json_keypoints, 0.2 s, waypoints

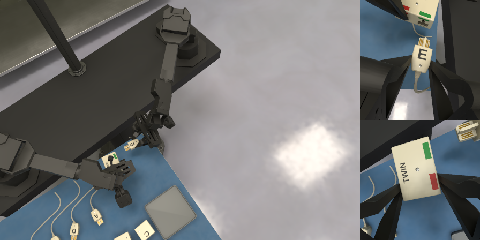R 363 -150 89, -44 11 -89, 25 97 0, 54. L 336 -24 103, -13 -59 -80, -98 21 1, 29. Camera 744 -120 1127, -33 25 -91, 65 76 -2
{"right": {"points": [415.3, -163.4, 195.9, 353.5, -186.1, 89.0, 372.1, -114.3, 88.7]}, "left": {"points": [352.2, 46.2, 198.5, 312.6, -19.2, 102.9, 360.4, -29.3, 102.4]}}

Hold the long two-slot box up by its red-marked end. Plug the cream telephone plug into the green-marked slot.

{"right": {"points": [409.5, -156.2, 199.0, 349.5, -175.7, 92.0, 363.7, -113.1, 91.8]}, "left": {"points": [349.1, 39.6, 200.0, 313.9, -26.1, 104.0, 351.9, -34.5, 103.6]}}
